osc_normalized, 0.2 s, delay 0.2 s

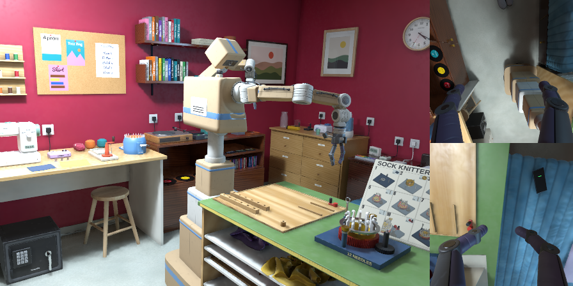R 329 -635 967, 0 0 -100, 99 16 0, 48, tips 0 -32 146, 0 32 146. L 455 279 1163, 0 0 -100, 0 -100 0, 126, tips 0 75 146, 0 -74 147. Base. Camera -1108 -1785 1380, 52 83 -19, 85 -52 2

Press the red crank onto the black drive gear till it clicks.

[0.002, 0.000, -0.001, 0.000, 0.000, 0.000, 0.23, 0.000, 0.000, 0.000, 0.000, 0.000, 0.000, 0.003, 0.000, -0.001, 0.000, 0.000, 0.000, -1.00, 0.000, 0.000, 0.000, 0.000, 0.000, 0.000, 0.046, -0.005, -0.013]
